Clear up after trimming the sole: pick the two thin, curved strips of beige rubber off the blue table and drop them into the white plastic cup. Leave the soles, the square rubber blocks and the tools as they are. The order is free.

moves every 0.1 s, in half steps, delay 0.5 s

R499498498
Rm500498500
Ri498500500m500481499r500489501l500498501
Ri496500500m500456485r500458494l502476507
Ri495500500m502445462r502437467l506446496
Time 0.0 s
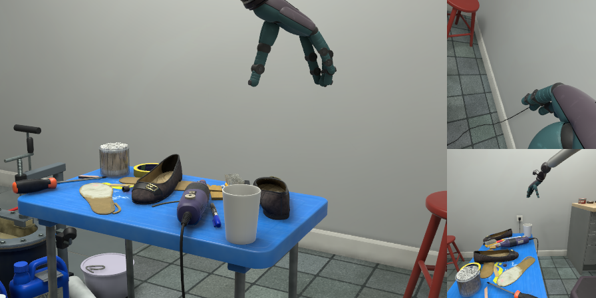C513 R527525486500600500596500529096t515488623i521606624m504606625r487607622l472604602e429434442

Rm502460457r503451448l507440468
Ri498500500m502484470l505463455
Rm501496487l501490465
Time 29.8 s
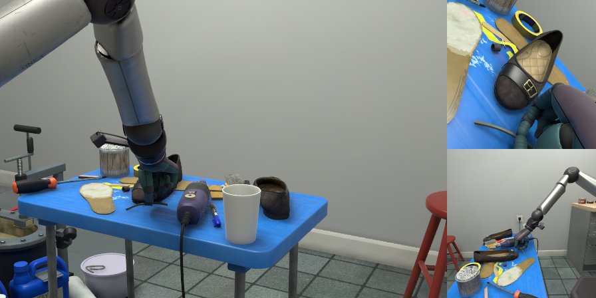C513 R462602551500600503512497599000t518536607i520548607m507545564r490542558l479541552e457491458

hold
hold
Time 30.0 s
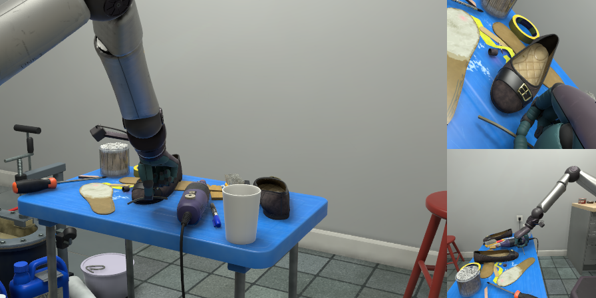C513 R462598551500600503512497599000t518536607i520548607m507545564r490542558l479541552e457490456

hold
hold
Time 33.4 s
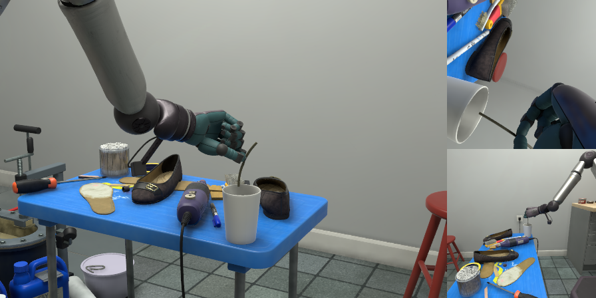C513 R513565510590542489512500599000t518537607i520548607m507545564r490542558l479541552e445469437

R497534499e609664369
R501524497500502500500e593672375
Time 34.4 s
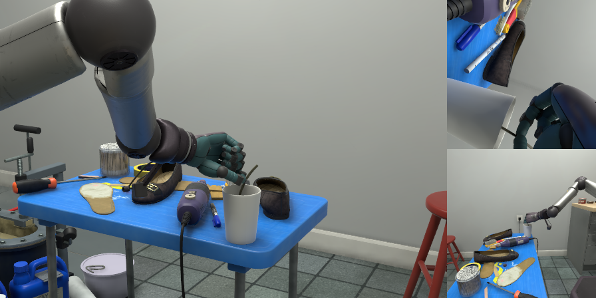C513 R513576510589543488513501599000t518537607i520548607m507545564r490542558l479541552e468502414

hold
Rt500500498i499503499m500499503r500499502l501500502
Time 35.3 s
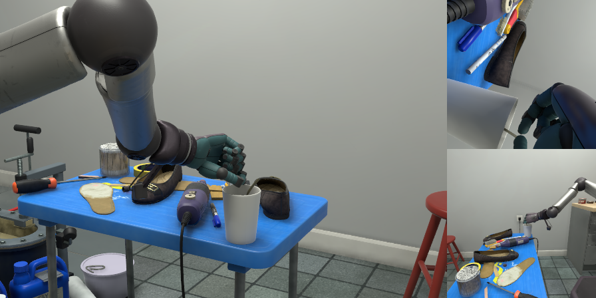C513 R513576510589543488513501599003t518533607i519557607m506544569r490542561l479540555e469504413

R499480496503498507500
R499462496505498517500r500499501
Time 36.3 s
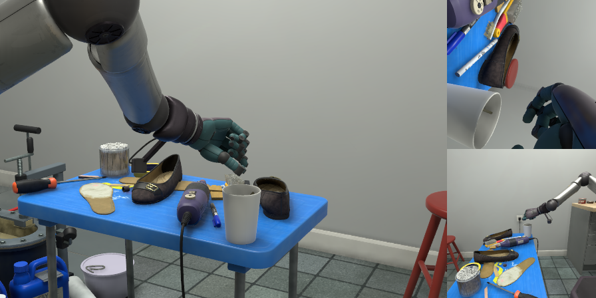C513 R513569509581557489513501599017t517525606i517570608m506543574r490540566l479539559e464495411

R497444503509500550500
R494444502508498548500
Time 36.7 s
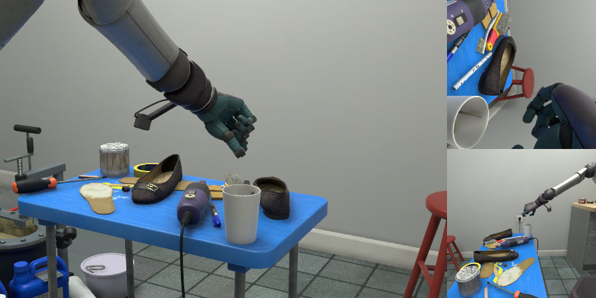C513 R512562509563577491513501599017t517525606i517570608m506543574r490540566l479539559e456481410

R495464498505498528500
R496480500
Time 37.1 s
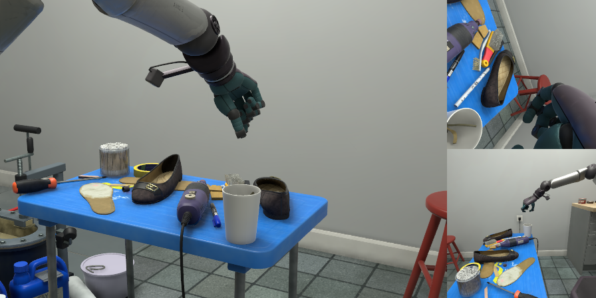C513 R512555510543590494513500599017t517525606i517570608m506543574r490540566l479539559e456483406

hold
hold
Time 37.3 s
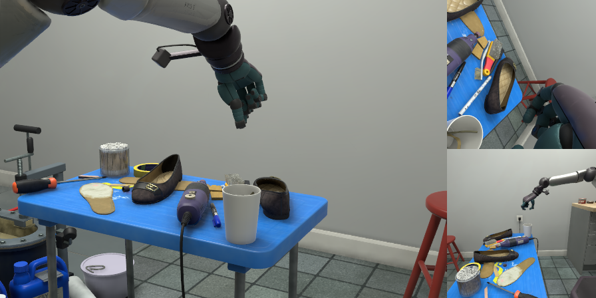C513 R511550510532595496513500599017t517525606i517570608m506543574r490540566l479539559e458487404

hold
hold
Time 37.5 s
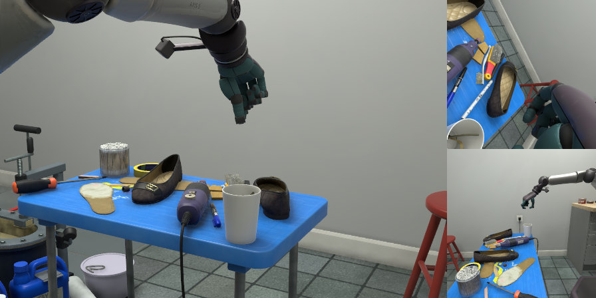C513 R510548510526596497512500599017t517525606i517570608m506543574r490540566l479539559e459489404

hold
hold
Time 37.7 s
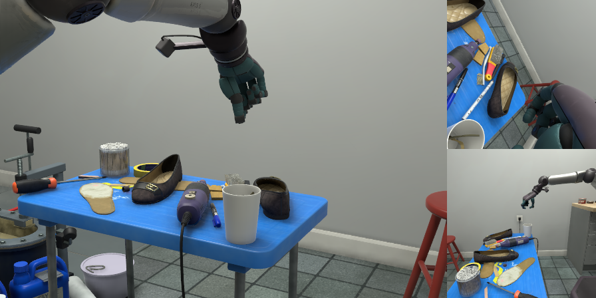C513 R510548510526597497512500599017t517525606i517570608m506543574r490540566l479539559e459489404

hold
hold
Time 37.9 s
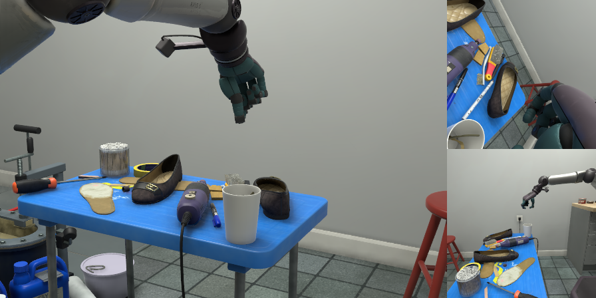C513 R510548510525597497512500599017t517525606i517570608m506543574r490540566l479539559e459489404

hold
hold
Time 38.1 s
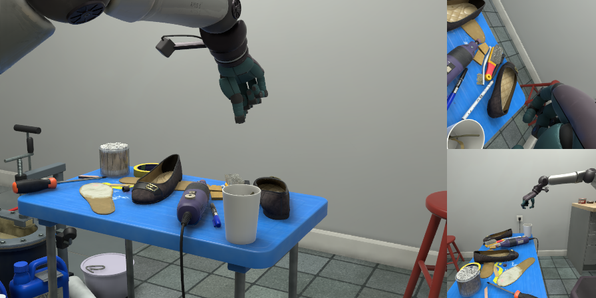C513 R510548510526597497512500599017t517525606i517570608m506543574r490540566l479539559e459489404

hold
hold
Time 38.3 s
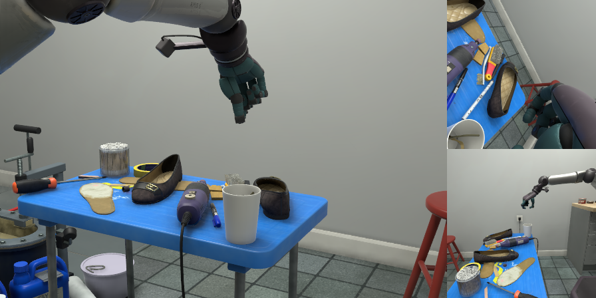C513 R510548510526597497512500599017t517525606i517570608m506543574r490540566l479539559e459489404

done
